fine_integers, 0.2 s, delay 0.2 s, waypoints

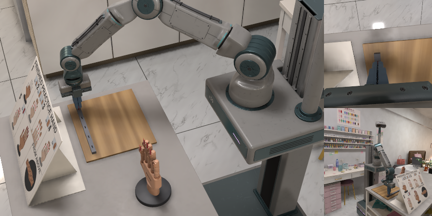R 600 -317 44, 1 0 -100, -100 1 -1, 1. Base. Camera 796 1143 1470, -24 -66 -71, -93 35 -1
59969,-31687,4397,-22014,22324,-40,125,0,0,0

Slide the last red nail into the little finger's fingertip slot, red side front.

59969,-31687,5897,-22013,22324,-46,357,-10,1,1
